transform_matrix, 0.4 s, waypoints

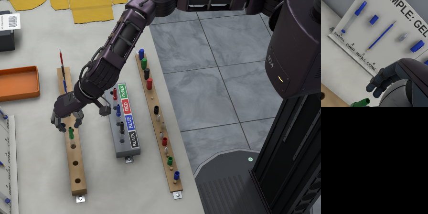R 657 -52 134, 0 0 -100, 100 -5 0, 20, tips 13 23 105, 20 56 106, 5 56 105, -8 34 55, -18 33 50. Base. Camera 670 664 1146, -21 -57 -80, -96 27 6
matrix: 0.053 0.999 0.000 0.657 0.999 -0.053 -0.004 -0.052 -0.004 0.000 -1.000 0.134; gripper: 0.020; thumb: 0.013 0.023 0.105; index: 0.020 0.056 0.106; middle: 0.005 0.056 0.105; ring: -0.008 0.034 0.055; little: -0.018 0.033 0.050
base: 0.000 0.000 0.000

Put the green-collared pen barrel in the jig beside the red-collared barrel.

matrix: 0.052 0.999 0.000 0.657 0.999 -0.052 -0.003 -0.052 -0.003 0.000 -1.000 0.110; gripper: 0.006; thumb: 0.013 0.030 0.104; index: 0.020 0.046 0.106; middle: 0.005 0.048 0.105; little: -0.018 0.033 0.048
